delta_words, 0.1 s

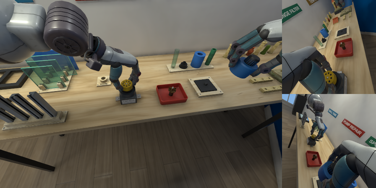R 333 221 311, -18 98 10, -86 -21 46, 49, tips 22 22 153, 30 93 155, 5 90 155. L -57 323 335, 1 100 1, -76 1 -65, 38, tips 21 -29 153, 30 -87 155, 5 -88 154. Camera 1266, 0 75 66, 100 0 0

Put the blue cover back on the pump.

R right 0 close 15t504545486i500471492m502483495 L down 1 close 15t501492499i500505499m501503499
